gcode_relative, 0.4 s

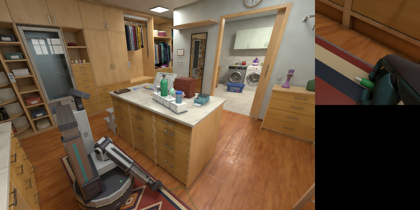R 448 -344 0, -7 32 -94, 98 22 0, 11, tips 17 27 104, 17 70 104, 6 36 87, -9 31 79, -18 32 70. Base. Camera -150 -1196 1475, 56 73 -39, 79 -62 -3

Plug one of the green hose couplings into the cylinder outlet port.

G91 G1 X0.1 Y0.1 Z-2.5 A0.0 B0.0 C0.0 S0.0
M100 (thumb) 1.5 10.9 -4.0
M100 (index) 2.4 -10.7 -5.0
M100 (middle) 0.1 -1.2 -2.4
M100 (ring) 0.0 -0.8 -2.8
M100 (little) 0.6 -0.9 -2.3
